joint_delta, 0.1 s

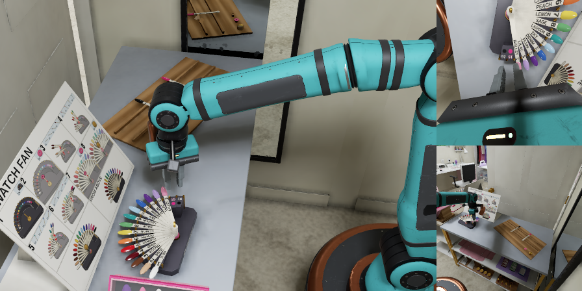R joints 11 4 106 0 70 67, 672 -117 859, 0 0 -100, 98 21 0, 18. Camera 697 738 1729, -11 -74 -66, -99 12 3

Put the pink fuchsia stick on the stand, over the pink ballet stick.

R569509489496500377500
